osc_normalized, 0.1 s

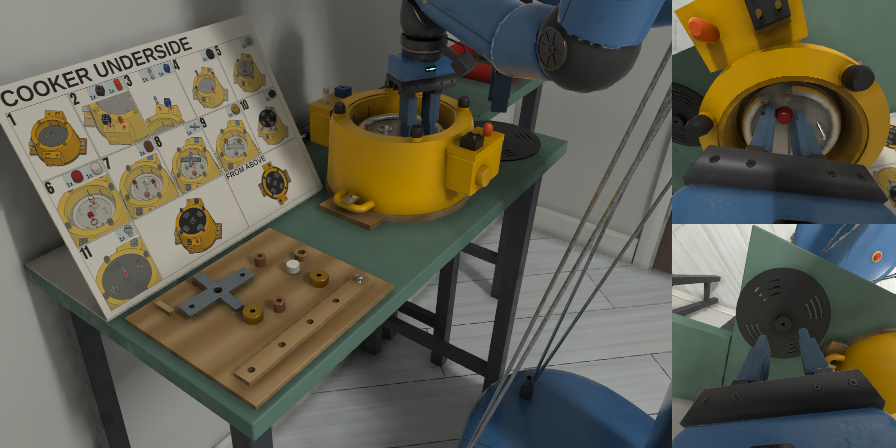R 320 -292 75, 0 0 -100, -34 94 0, 42. L 389 -49 99, 0 -1 -100, 65 76 -1, 26. Base. Camera 88 840 520, 38 -75 -54, -89 -45 0

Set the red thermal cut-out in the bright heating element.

[0.000, 0.000, 0.000, 0.000, 0.000, 0.000, 0.11, 0.000, 0.000, 0.004, 0.000, 0.000, 0.000, 0.34, 0.000, 0.000, 0.000]
